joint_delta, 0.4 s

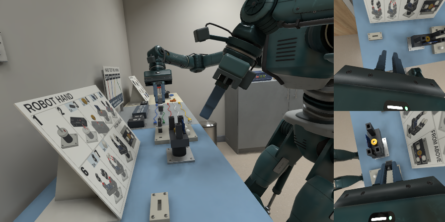R joints 79 34 -73 84 -80 78 -43, 529 -79 187, 0 50 -87, 100 0 0, 16. L joints 78 75 -72 132 -106 73 39, 425 247 206, 47 -17 -86, -34 -94 0, 18. Torso joints 387. Base. Camera 520 631 301, -2 -97 -22, -100 4 -8

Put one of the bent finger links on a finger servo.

R537405491532473487635484 B500500500
